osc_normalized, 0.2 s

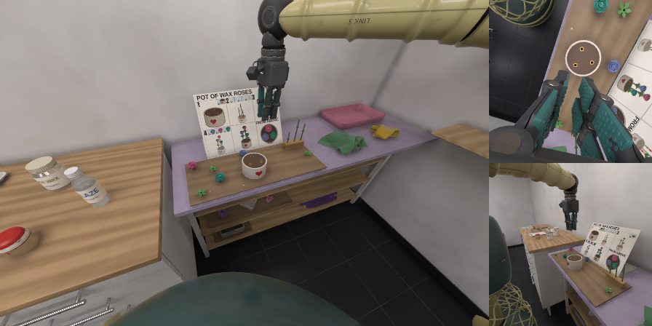R 638 73 295, -1 0 -100, 79 62 -1, 17. Camera 131 21 528, 72 18 -67, 25 -97 0

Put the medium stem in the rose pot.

[0.237, -0.165, -0.074, 0.006, 0.001, -0.191, 0.70]
